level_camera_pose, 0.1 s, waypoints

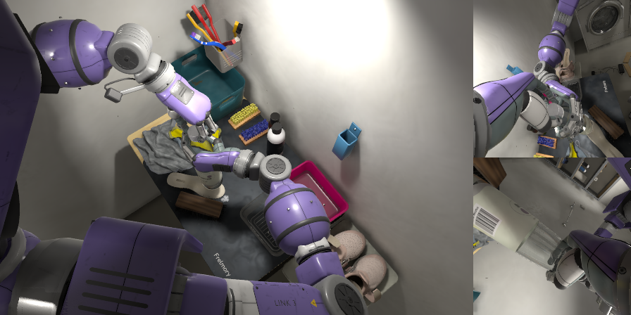R -140 718 416, -48 5 88, -88 0 -48, 4, tips 14 37 121, 21 61 122, 5 50 122, -12 56 120. L -128 652 386, -1 100 2, -89 -2 45, 22, tips 18 -28 124, 25 -66 126, 5 -65 125, -10 -43 55. Camera 957, -5 90 44, 100 5 0
R465679354452505588412500452004t500500500i500500500m500500500r500500500 L468663346499600502411498545022t500500500i500500500m500500500r500500500

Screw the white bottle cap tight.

R465679354450504587413501450001t504520493i499486496m500499500 L468663347497600503412496547025t500501500i500498500m500499500r500501501
